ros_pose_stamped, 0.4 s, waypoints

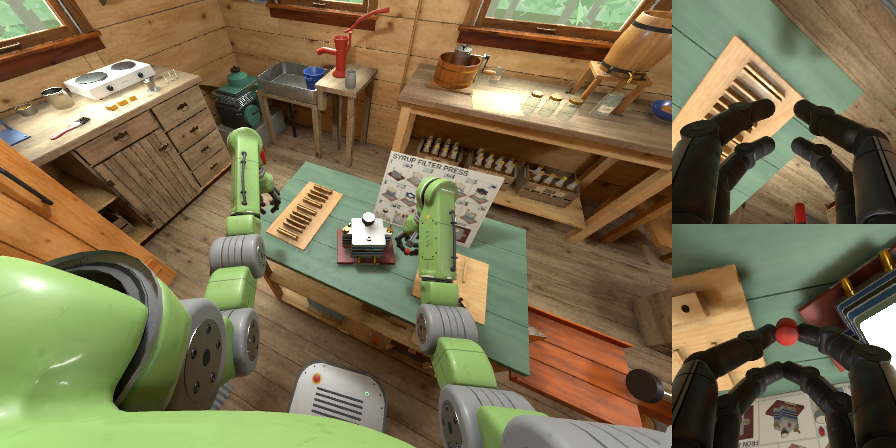R 550 -128 171, 0 -1 -100, 36 93 -1, 12, tips 18 -11 145, 18 17 145, -18 3 146, -18 -6 145. L 563 381 220, 0 0 -100, -46 89 0, 14, tips 18 15 146, 18 -15 146, -18 -15 147, -18 15 147. Base. Camera 106 19 834, 58 14 -80, 24 -97 0
right_pose: {position: {x: 0.5498, y: -0.1284, z: 0.1705}, orientation: {x: -0.181, y: -0.984, z: 0.004, w: 0.001}}
right_gripper: {position: 0.0118}
right_thumb: {thumb_x: 0.0183, thumb_y: -0.0112, thumb_z: 0.1454}
right_index: {index_x: 0.0184, index_y: 0.0166, index_z: 0.1454}
right_middle: {middle_x: -0.0184, middle_y: 0.0034, middle_z: 0.1458}
right_ring: {ring_x: -0.0184, ring_y: -0.0060, ring_z: 0.1455}
left_pose: {position: {x: 0.5634, y: 0.3811, z: 0.2200}, orientation: {x: -0.235, y: 0.972, z: 0.000, w: 0.001}}
left_gripper: {position: 0.0143}
left_thumb: {thumb_x: 0.0185, thumb_y: 0.0150, thumb_z: 0.1463}
left_index: {index_x: 0.0184, index_y: -0.0153, index_z: 0.1465}
left_middle: {middle_x: -0.0184, middle_y: -0.0154, middle_z: 0.1467}
left_ring: {ring_x: -0.0184, ring_y: 0.0146, ring_z: 0.1467}
base: {forward: 0.0000, left: 0.0000, turn_left: 0.000}

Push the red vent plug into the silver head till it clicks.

right_pose: {position: {x: 0.5795, y: -0.0315, z: 0.1718}, orientation: {x: -0.067, y: -0.998, z: -0.002, w: 0.000}}
right_gripper: {position: 0.0000}
right_thumb: {thumb_x: 0.0181, thumb_y: 0.0176, thumb_z: 0.1276}
right_index: {index_x: 0.0184, index_y: -0.0245, index_z: 0.1184}
right_middle: {middle_x: -0.0184, middle_y: -0.0375, middle_z: 0.1119}
right_ring: {ring_x: -0.0184, ring_y: 0.0340, ring_z: 0.1135}
left_pose: {position: {x: 0.5635, y: 0.3815, z: 0.2197}, orientation: {x: -0.235, y: 0.972, z: -0.001, w: 0.000}}
left_thumb: {thumb_x: 0.0185, thumb_y: 0.0144, thumb_z: 0.1463}
left_index: {index_x: 0.0184, index_y: -0.0160, index_z: 0.1470}
left_middle: {middle_x: -0.0184, middle_y: -0.0151, middle_z: 0.1466}
left_ring: {ring_x: -0.0184, ring_y: 0.0145, ring_z: 0.1460}
base: {forward: -0.0001, left: 0.0000, turn_left: 0.000}
